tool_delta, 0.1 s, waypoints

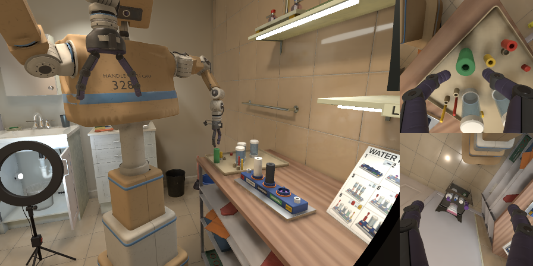R -225 14 559, 0 100 0, 71 0 70, 126, tips 0 -74 146, 0 74 147. L 97 359 1290, 0 100 0, 41 0 91, 48, tips 0 33 146, 0 -32 146. Base. Camera 1286, 0 22 98, 100 2 0

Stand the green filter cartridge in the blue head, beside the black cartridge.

R500501500500500500500 L500500502500500501499t500500500i500500500 B500500500
